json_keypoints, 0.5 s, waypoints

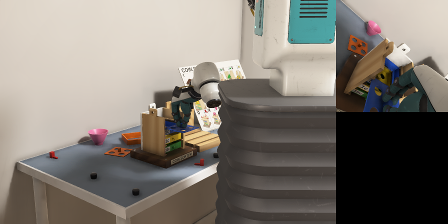R 229 -405 141, -3 -22 -97, 63 -76 15, 4, tips 15 38 124, 24 55 126, 6 59 126, -10 41 60, -22 40 54. Base. Camera 256 935 516, 2 -97 -24, -100 -1 -1
{"arm": {"points": [233.3, -378.2, 257.9, 221.6, -395.7, 139.2, 236.6, -414.0, 142.8], "thumb": [14.6, 37.8, 124.1], "index": [24.3, 54.9, 125.6], "middle": [6.5, 58.6, 125.6], "ring": [-9.8, 41.3, 59.7], "little": [-21.7, 40.4, 54.2]}, "base": [0.0, 0.0, 0.000]}

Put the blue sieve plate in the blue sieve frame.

{"arm": {"points": [266.9, -405.8, 256.9, 256.4, -424.8, 138.4, 269.0, -440.1, 141.5], "thumb": [15.1, 43.9, 122.2], "index": [23.7, 52.1, 124.6], "middle": [6.4, 55.7, 124.5], "ring": [-9.9, 41.4, 59.6], "little": [-20.9, 39.9, 54.7]}, "base": [0.0, -0.1, 0.000]}
